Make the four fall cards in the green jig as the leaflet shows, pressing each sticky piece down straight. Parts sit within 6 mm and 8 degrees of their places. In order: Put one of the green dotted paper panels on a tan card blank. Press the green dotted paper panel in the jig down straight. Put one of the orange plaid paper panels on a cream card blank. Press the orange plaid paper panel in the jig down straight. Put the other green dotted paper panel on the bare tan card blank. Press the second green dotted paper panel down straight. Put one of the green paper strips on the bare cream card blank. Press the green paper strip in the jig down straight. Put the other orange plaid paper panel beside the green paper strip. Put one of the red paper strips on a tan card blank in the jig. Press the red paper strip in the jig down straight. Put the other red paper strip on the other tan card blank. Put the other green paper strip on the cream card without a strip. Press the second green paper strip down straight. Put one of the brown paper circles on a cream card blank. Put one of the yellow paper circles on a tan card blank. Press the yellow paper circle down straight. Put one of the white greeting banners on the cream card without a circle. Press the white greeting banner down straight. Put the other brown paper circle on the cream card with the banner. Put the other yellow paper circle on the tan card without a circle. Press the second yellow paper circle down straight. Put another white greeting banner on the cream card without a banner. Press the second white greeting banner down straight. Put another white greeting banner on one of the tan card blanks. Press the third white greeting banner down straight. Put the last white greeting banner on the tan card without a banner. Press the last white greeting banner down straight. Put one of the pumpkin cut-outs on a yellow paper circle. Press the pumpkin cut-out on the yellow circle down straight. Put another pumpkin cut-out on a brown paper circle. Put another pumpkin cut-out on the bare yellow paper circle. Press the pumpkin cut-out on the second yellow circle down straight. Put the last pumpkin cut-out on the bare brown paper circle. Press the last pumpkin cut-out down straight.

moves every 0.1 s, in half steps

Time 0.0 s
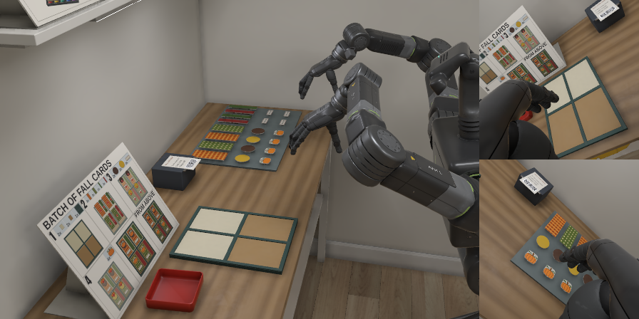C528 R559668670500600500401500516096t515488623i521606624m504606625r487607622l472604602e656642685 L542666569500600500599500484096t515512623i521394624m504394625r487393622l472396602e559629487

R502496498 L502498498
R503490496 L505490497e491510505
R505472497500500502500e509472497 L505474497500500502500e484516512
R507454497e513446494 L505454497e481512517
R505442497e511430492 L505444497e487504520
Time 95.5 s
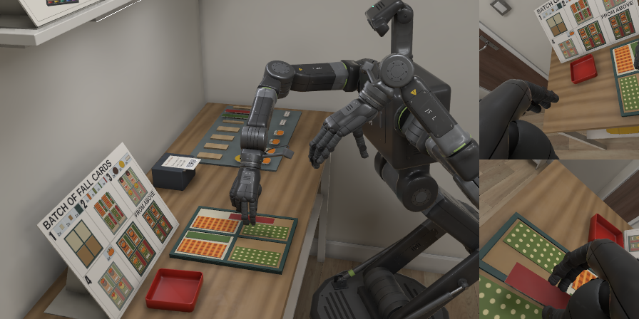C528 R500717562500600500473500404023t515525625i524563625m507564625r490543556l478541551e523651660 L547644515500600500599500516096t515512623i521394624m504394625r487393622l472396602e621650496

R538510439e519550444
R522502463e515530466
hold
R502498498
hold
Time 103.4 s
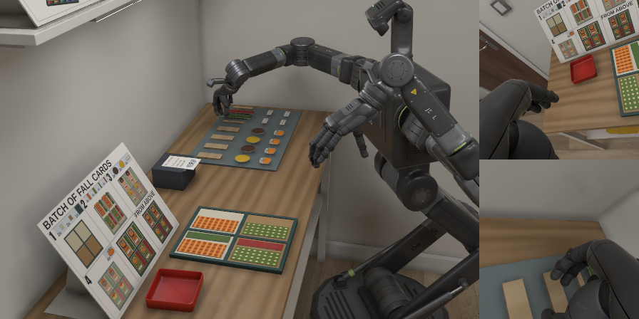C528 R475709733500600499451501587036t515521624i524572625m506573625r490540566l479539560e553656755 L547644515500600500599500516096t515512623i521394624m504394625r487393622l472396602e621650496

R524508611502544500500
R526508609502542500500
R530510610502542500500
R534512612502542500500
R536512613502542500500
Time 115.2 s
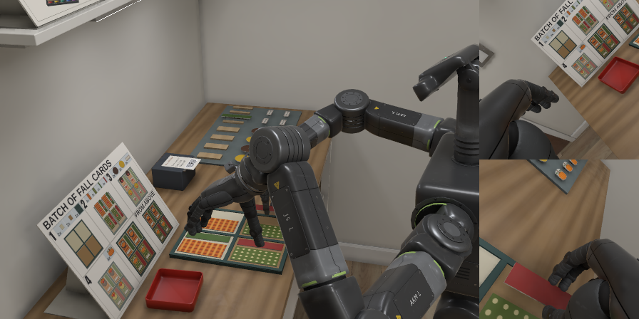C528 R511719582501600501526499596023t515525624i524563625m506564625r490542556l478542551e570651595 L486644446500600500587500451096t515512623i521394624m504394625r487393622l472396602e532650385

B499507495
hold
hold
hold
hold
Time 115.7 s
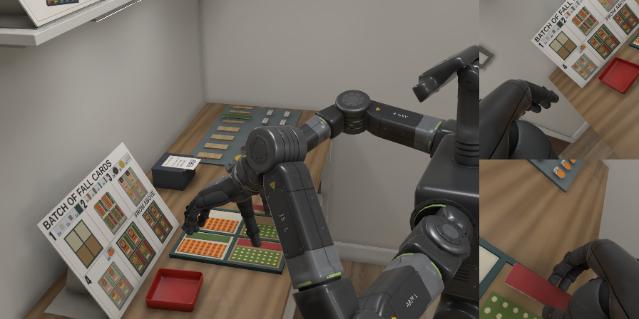C528 R512719581500600501527499596023t515525624i524563625m506564625r490542556l478542551e571651593 L486644446500600500586500450096t515512623i521394624m504394625r487393622l472396602e530650384

hold
R503518509500504500500
R504538517500506500500
R506546517
R505538509500502502500t500510498i500496499m500496499r500501500
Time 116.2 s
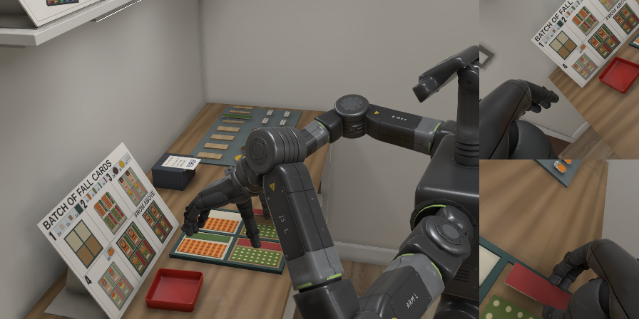C528 R512725583501600501530499595023t515525624i524563625m506564625r490542556l478542551e570655594 L485644446500600500587500450096t515512623i521394624m504394625r487393622l472396602e530650384

R504522503t500503500i500499500m500499500
Rt500499500i500501500m500501500r500499500
R502498500t500499500i500501500m500501500r500499500
Rt500498500i500502500m500502500
Rt500498500i500503500m500502500
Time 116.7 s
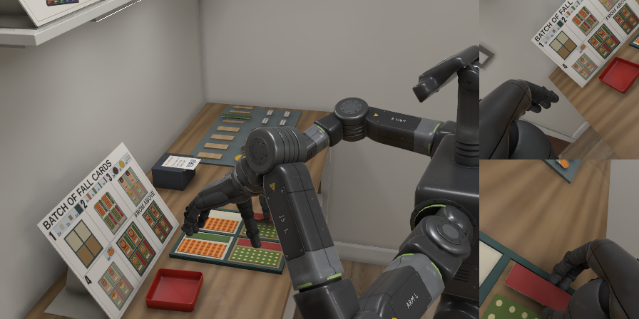C528 R512728583500600501530499595027t514523625i524565625m506566625r490541556l478542551e570657594 L485644446500600500587500450096t515512623i521394624m504394625r487393622l472396602e530650384

Rt500496500i500504500m500504500
Rt500498500i500506500m500505500r500499502l500499502
Rt501500500r500499506l500499503
Rl501497504
Rl501499505
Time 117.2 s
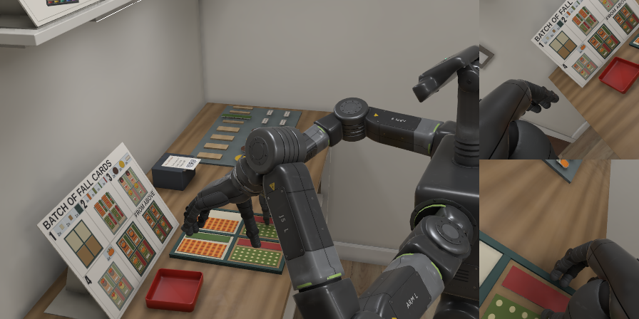C528 R512728583500600501530499595035t515521625i524571625m506571625r490540560l478541553e570657594 L485644446500600500587500450096t515512623i521394624m504394625r487393622l472396602e530650384

Rr500500502
Rr500500502l500500503
Rr500500502
Rr500500502l500500502
Rr500500502
R501494496r500500502
R500486490496500501500
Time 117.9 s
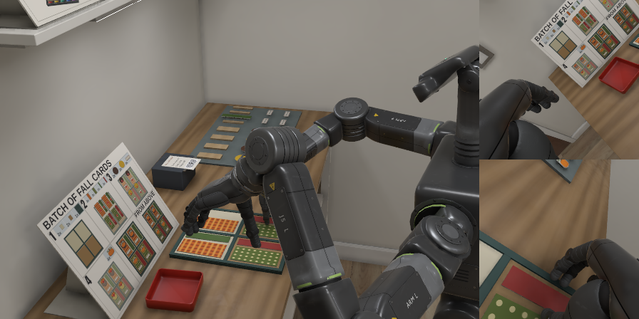C528 R512728583500600501530499595035t515522625i524572625m506572625r490540565l478539559e570657594 L485644446500600500587500450096t515512623i521394624m504394625r487393622l472396602e530650384

R495484479491500503500
R493490469489500504500
R493502469490500502500
R497514481
R501516494
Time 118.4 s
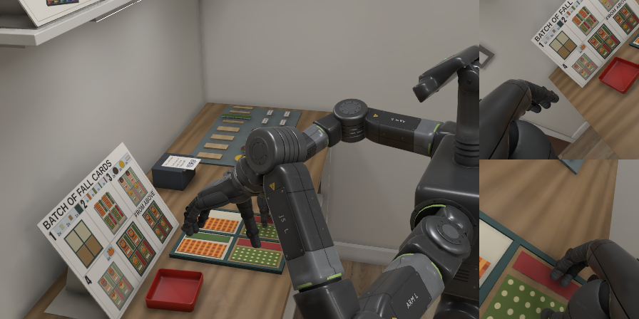C528 R510727577498600494530506595035t515522625i524572625m506572625r490540566l478539559e569657592 L485644446500600500587500450096t515512623i521394624m504394625r487393622l472396602e530650384

R504510501
hold
Ri499500500
hold
R502498502i499501500m500501500
R503480505e504482503
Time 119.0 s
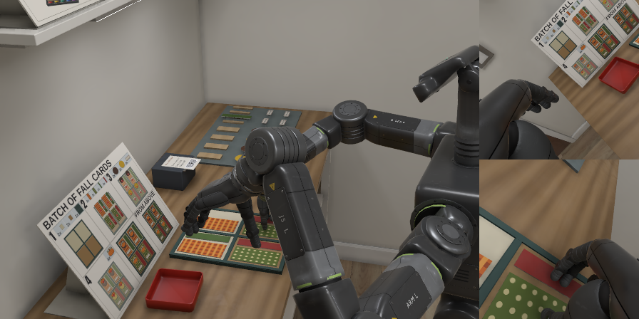C528 R510728577498600494530506595035t515522625i523571625m506572625r490540566l478539559e569658592 L485644446500600500587500450096t515512623i521394624m504394625r487393622l472396602e530650384

R508458513i500502500e507470509
R519450537i500501500e526464530
R531460563
R541470591
R545476602502500500500
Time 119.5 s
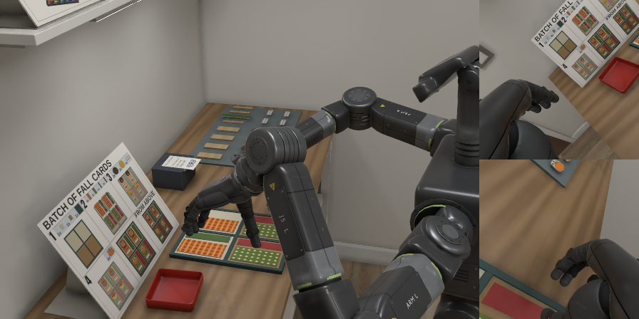C528 R516719591498600494530507595036t515522625i523573625m506572625r490540566l478539559e577651601 L485644446500600500587500450096t515512623i521394624m504394625r487393622l472396602e530650384

R548482608502502500500e566482559
R551484607e565482552
R553484605502504498500e564484546
R557486606502504498500
R559490606502506498500
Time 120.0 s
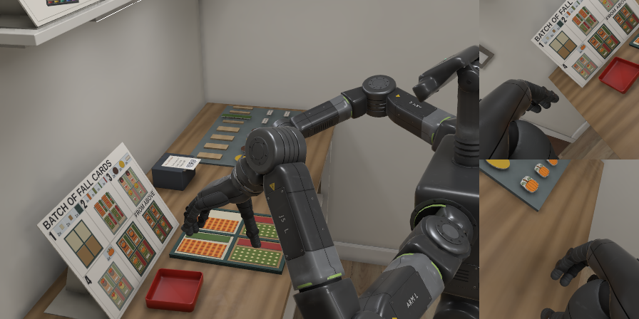C528 R528716617498600495532505595036t515522625i523573625m506572625r490540566l478539559e593648614 L485644446500600500587500450096t515512623i521394624m504394625r487393622l472396602e530651384

R561494604502508500500
R563496603502510500500e562494530
R566496601502510500500
R568496599502512498500
R568498597502512498500
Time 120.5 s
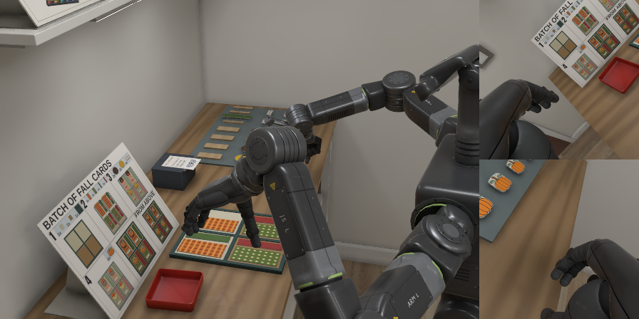C528 R542715640499600497539504592036t515522625i523573625m506572625r490540566l478539559e610648622 L485644446500600500587500450096t515512623i521394624m504394625r487393622l472396602e530650384

R568500597502514498500
R570500598504514501500e554504514
R573500594504514501500e549500511
R573498594502514500500
R573498592502516498500
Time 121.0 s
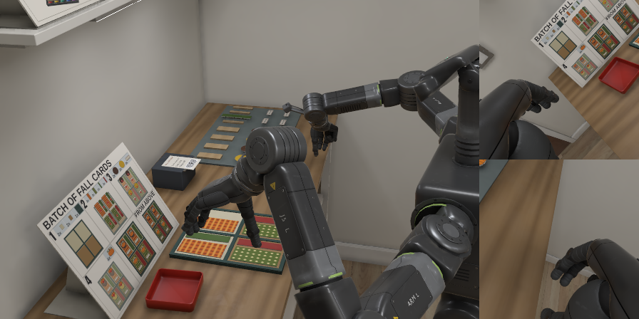C528 R561715666499600498551502586036t515522625i523573625m506572625r490540566l478539559e622649625 L486644446500600500587500450096t515512623i521394624m504394625r487393622l472396602e530650384

R575500592502518498500
R577500591502520498500
R582502589502520498500e520504503 L502498500
R580500585502520498500
R579500583504522501500
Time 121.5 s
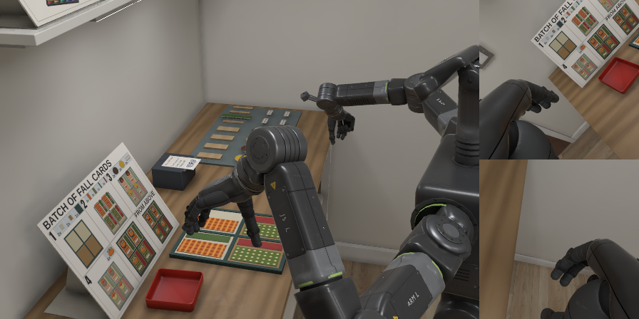C528 R580716689500600500565500576036t515522625i523573625m506572625r490540566l478539559e628651626 L486644446500600500587500450096t515512623i521394624m504394625r487393622l472396602e530650384

R568500571502520500500
R552500554502514498500
R528498529
R511498510
R502498500
hold
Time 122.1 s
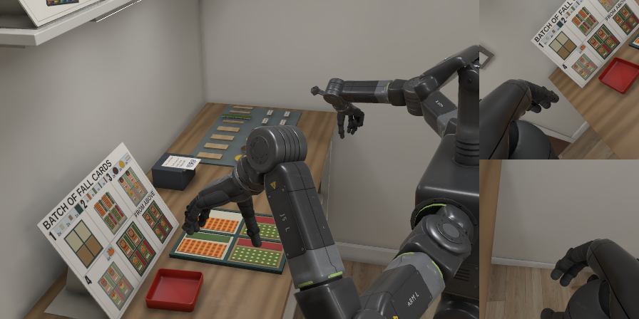C528 R589716698501600500571499571036t515522625i523573625m506572625r490540566l478539559e628653626 L486644446500600500587500450096t515512623i521394624m504394625r487393622l472396602e530650384

hold
R500498498500502500500
hold
B501496503
B504489507
R502500502 B507480513
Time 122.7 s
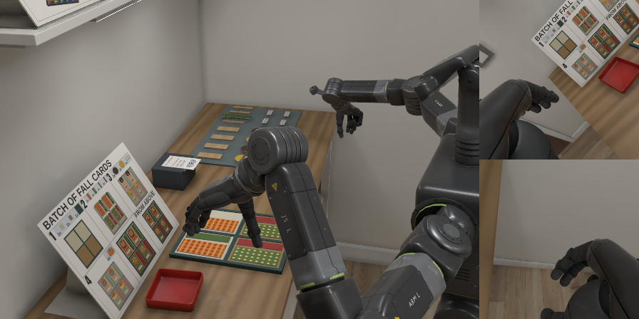C528 R587715699501600501571499571036t515522625i523573625m506572625r490540566l478539559e627653628 L486644446500600500587500451096t515512623i521394624m504394625r487393622l472396602e532650385

B509471518
B511463523
B514456527
B517450531
B519445535
